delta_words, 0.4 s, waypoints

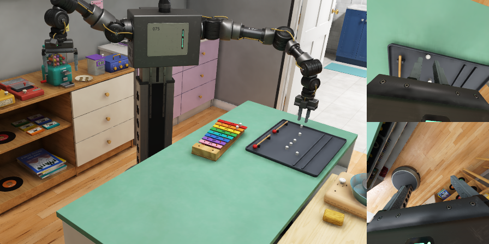R -492 542 1569, 0 100 0, -95 0 -30, 110. L 675 853 1835, 0 100 0, 80 0 -60, 28. Base. Camera 1688, 2 44 90, 100 -5 0

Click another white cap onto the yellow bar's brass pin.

R right 0 L down 36 B500500500
